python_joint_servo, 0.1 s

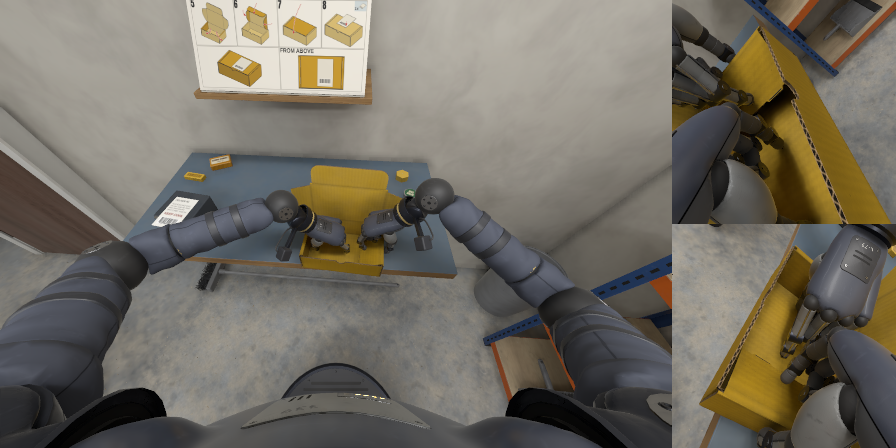R joints 38 38 -44 109 70 -79 -29, 455 -107 903, -1 -7 -100, 19 98 -7, 29, tips 15 17 125, 15 77 125, 6 43 74, -10 40 66, -21 39 60. L joints 56 33 -75 100 76 -54 -40, 474 12 867, 17 -2 -98, 9 100 -1, 49, tips 13 -4 124, 15 -91 126, 6 -44 73, -10 -40 65, -22 -39 59. Torso joints 728. Base. Head 0 52. Camera 122 0 1433, 62 0 -79, 0 -100 0
right.servo_j([0.658, 0.655, -0.776, 1.906, 1.216, -1.370, -0.501])
right.gripper.move(0.029)
right.move_thumb(0.015, 0.017, 0.125)
right.move_index(0.015, 0.077, 0.125)
right.move_middle(0.006, 0.043, 0.074)
right.move_ring(-0.010, 0.040, 0.066)
right.move_little(-0.021, 0.039, 0.060)
left.servo_j([0.977, 0.576, -1.317, 1.742, 1.332, -0.937, -0.705])
left.gripper.move(0.049)
left.move_thumb(0.013, -0.004, 0.124)
left.move_index(0.015, -0.091, 0.126)
left.move_middle(0.006, -0.044, 0.073)
left.move_ring(-0.010, -0.040, 0.065)
left.move_little(-0.022, -0.039, 0.059)
torso.move(0.728)
base.move(0.000, 0.000, 0.000)
head.move(0.000, 0.906)

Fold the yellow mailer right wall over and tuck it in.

right.servo_j([0.689, 0.638, -0.813, 1.892, 1.178, -1.422, -0.475])
right.gripper.move(0.022)
right.move_thumb(0.015, 0.021, 0.125)
right.move_index(0.015, 0.073, 0.125)
right.move_middle(0.006, 0.044, 0.074)
left.servo_j([0.963, 0.575, -1.322, 1.718, 1.344, -0.928, -0.732])
left.gripper.move(0.052)
left.move_thumb(0.015, -0.001, 0.124)
left.move_index(0.015, -0.093, 0.126)
left.move_little(-0.021, -0.040, 0.058)
head.move(0.001, 0.906)
